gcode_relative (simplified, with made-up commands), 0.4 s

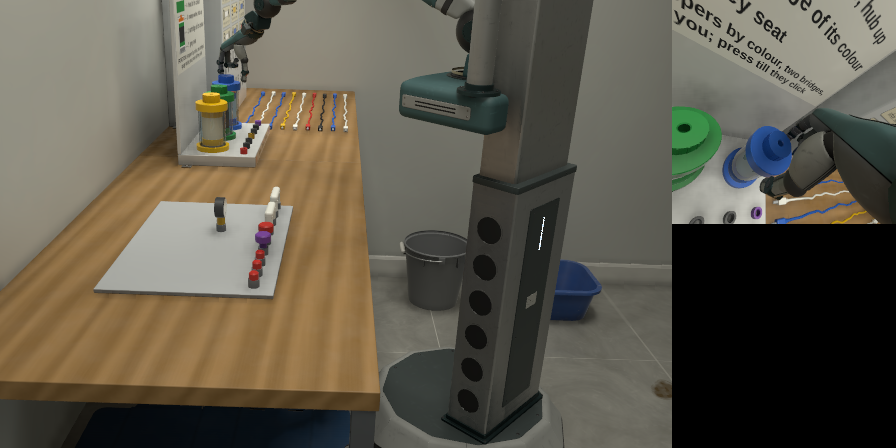R 774 168 183, 0 0 -100, 98 21 0, 43, tips 15 10 125, 15 92 125, 7 43 74. Base. Camera -827 1379 518, 65 -67 -37, -71 -70 3

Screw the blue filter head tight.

G91 G1 X-20.2 Y-8.3 Z-0.1 A0.6 B-0.3 C-0.5 S35.0
M100 (index) 0.4 -6.3 -0.3
M100 (base) 0.3 0.0 -0.1
